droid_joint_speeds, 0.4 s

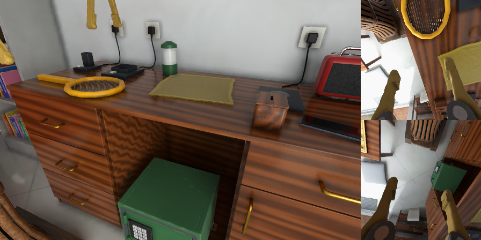R joints 116 5 76 87 116 81 -104, 429 44 977, 0 0 -100, 0 100 0, 100. L joints 155 -5 -45 111 26 -56 -56, 356 439 1012, 0 0 -100, 0 100 0, 100. Torso joints 320. Camera 821 -99 1043, -32 82 -48, 93 37 1

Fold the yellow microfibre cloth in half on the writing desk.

[0.00, 0.00, 0.00, 0.01, 0.00, 0.00, 0.00, 0.00, -0.01, 0.08, -0.08, -0.01, 0.03, 0.11, 0.01, 0.00, 0.000]
